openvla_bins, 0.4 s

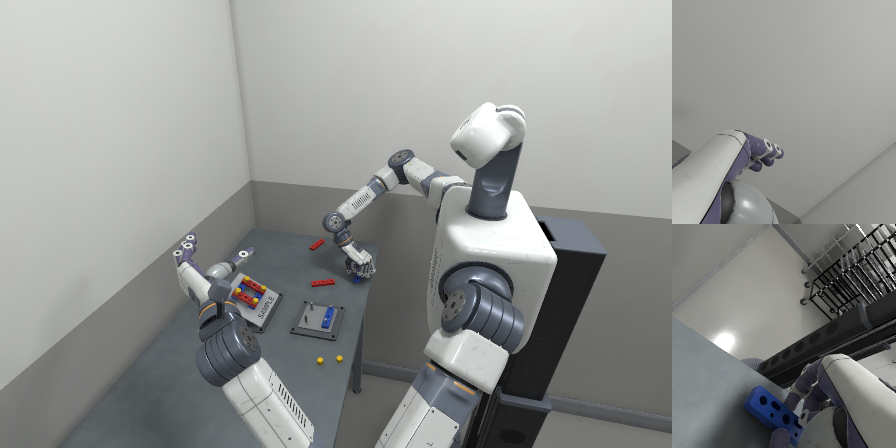R 83 191 1267, -6 93 36, 93 18 -31, 8, tips 18 30 106, 18 63 108, 7 44 69, -10 40 61, -21 39 55. L -219 42 670, 19 -58 79, 97 21 -8, 96, tips 15 12 123, 21 -106 124, 4 -106 125, -13 -107 122, -28 -104 102. Camera 784, 0 -88 -48

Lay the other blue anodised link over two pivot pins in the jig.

125 108 115 128 173 153 0 128 128 128 128 128 128 128 128 125 128 128 126 127 128 126 128 128 128 128 128 128 255 128 128 128 128 128 128 128 128 128 128 128 128 128 128 128
